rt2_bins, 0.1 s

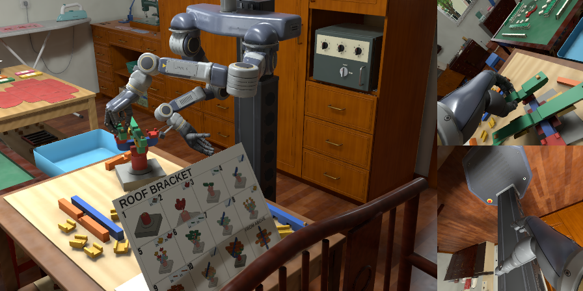R 85 -82 763, -42 90 -13, -31 -27 -91, 96, tips 15 -12 123, 21 106 124, 4 106 125, -13 107 122, -28 104 102. L 581 54 1015, 1 1 -100, -91 41 0, 14, tips 16 -32 124, 24 -62 125, 7 -61 125, -10 -43 56, -22 -42 51. Base. Camera 1363 1392 1606, -62 -68 -40, -73 68 -3

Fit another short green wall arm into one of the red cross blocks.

0 128 128 128 128 128 128 0 128 128 128 128 128 128 128 128 128 128 128 128 128 128 128 128 128 125 128 127 127 255 128 128 128 128 128 128 128 128 128 128 128 128 128 128 128 128 128 128
